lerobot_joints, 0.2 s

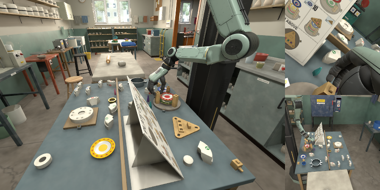R joints 73 -43 125 32 -72 -77, 210 -72 101, -8 -1 -100, 99 -7 -8, 31, tips 19 28 149, 30 78 150, 8 77 150, -14 51 68. Torso joints 834. Base. Camera 531 633 501, -26 -84 -48, -95 30 -1
{"j1.pos": 73.1, "j2.pos": -42.6, "j3.pos": 124.8, "j4.pos": 31.8, "j5.pos": -71.7, "j6.pos": -77.0, "grip.pos": 27, "thumb_x.pos": 19.4, "thumb_y.pos": 27.7, "thumb_z.pos": 148.8, "index_x.pos": 30.3, "index_y.pos": 77.8, "index_z.pos": 149.9, "middle_x.pos": 8.4, "middle_y.pos": 77.1, "middle_z.pos": 150.2, "ring_x.pos": -13.6, "ring_y.pos": 51.2, "ring_z.pos": 68.4, "t1.pos": 833.8, "forward.pos": 0.0, "left.pos": 0.0, "turn_left.pos": 0.0}

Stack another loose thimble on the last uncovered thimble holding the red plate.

{"j1.pos": 73.1, "j2.pos": -43.1, "j3.pos": 127.8, "j4.pos": 31.4, "j5.pos": -73.8, "j6.pos": -75.8, "grip.pos": 44, "thumb_x.pos": 19.4, "thumb_y.pos": 18.6, "thumb_z.pos": 148.8, "index_x.pos": 30.3, "index_y.pos": 90.0, "index_z.pos": 149.9, "middle_x.pos": 8.3, "middle_y.pos": 90.9, "middle_z.pos": 150.2, "ring_x.pos": -13.6, "ring_y.pos": 50.0, "ring_z.pos": 75.2, "t1.pos": 833.8, "forward.pos": 0.0, "left.pos": 0.0, "turn_left.pos": 0.0}
